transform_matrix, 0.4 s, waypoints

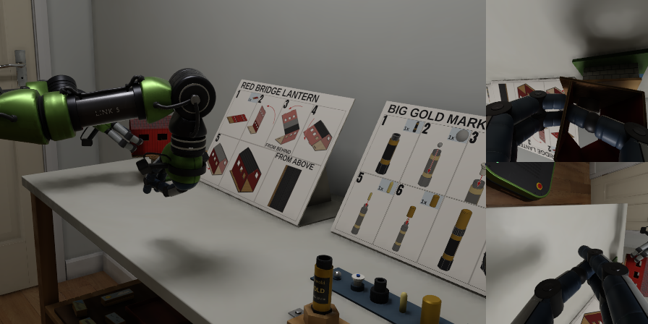R 546 -136 904, -28 66 -69, -27 64 72, 0, tips 0 25 138, 12 23 155, -12 22 156. L 543 291 900, 78 -13 -61, 12 99 -7, 0, tips 0 6 126, 12 -8 129, -12 -8 131. Base. Camera 440 -1142 1236, 25 93 -26, 97 -25 2
right matrix: -0.919 -0.273 -0.284 0.546 -0.394 0.639 0.661 -0.136 0.001 0.719 -0.695 0.904; gripper: 0.000; thumb: 0.000 0.025 0.138; index: 0.012 0.023 0.155; middle: -0.012 0.022 0.156
left matrix: -0.618 0.116 0.778 0.543 0.018 0.991 -0.133 0.291 -0.786 -0.068 -0.614 0.900; gripper: 0.000; thumb: 0.000 0.006 0.126; index: 0.012 -0.008 0.129; middle: -0.012 -0.008 0.131
base: 0.000 0.000 0.000

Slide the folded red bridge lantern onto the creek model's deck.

right thumb: 0.000 0.035 0.131; index: 0.012 0.019 0.155; middle: -0.012 0.016 0.154
left matrix: -0.585 -0.232 0.777 0.611 -0.191 0.971 0.146 0.328 -0.788 -0.063 -0.613 0.890; thumb: 0.000 -0.004 0.120; index: 0.012 0.002 0.123; middle: -0.012 0.005 0.122
